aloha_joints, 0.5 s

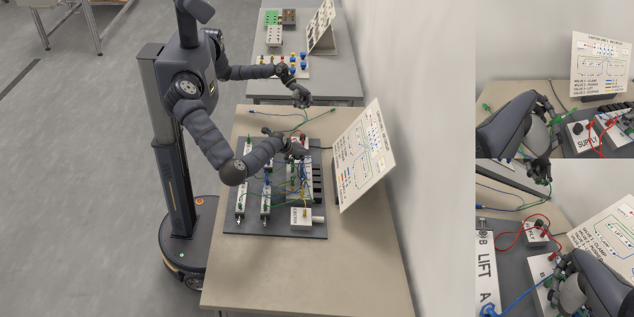R joints 55 42 -89 108 37 -42 36, 470 -56 71, 1 6 -100, 70 71 5, 0, tips 17 37 105, 19 55 107, 6 45 63, -10 43 56, -22 42 50. L joints -4 37 1 111 66 -55 28, 487 231 148, 5 -72 -69, -100 -9 2, 2, tips 18 -34 107, 19 -57 108, 7 -45 63, -10 -43 56, -22 -42 50. Torso joints 779. Base. Camera 508 -1379 1250, -16 73 -66, 98 17 -4
[-0.071, 0.644, 0.024, 1.942, 1.154, -0.952, 0.488, 0.02, 0.018, -0.034, 0.107, 0.019, -0.057, 0.108, 0.007, -0.045, 0.063, -0.010, -0.043, 0.056, -0.022, -0.042, 0.050, 0.968, 0.728, -1.545, 1.891, 0.654, -0.734, 0.630, 0.00, 0.017, 0.037, 0.105, 0.019, 0.055, 0.107, 0.006, 0.045, 0.063, -0.010, 0.043, 0.056, -0.022, 0.042, 0.050, 0.779, 0.000, 0.000, 0.000]

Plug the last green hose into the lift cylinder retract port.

[-0.103, 0.523, 0.155, 1.831, 1.686, -0.930, 0.180, 0.00, 0.019, -0.042, 0.103, 0.020, -0.049, 0.104, 0.007, -0.045, 0.064, -0.011, -0.043, 0.056, -0.021, -0.041, 0.051, 0.967, 0.729, -1.546, 1.892, 0.652, -0.735, 0.630, 0.00, 0.019, 0.045, 0.101, 0.021, 0.047, 0.103, 0.006, 0.045, 0.063, -0.010, 0.043, 0.055, -0.021, 0.041, 0.051, 0.780, 0.000, 0.000, 0.000]
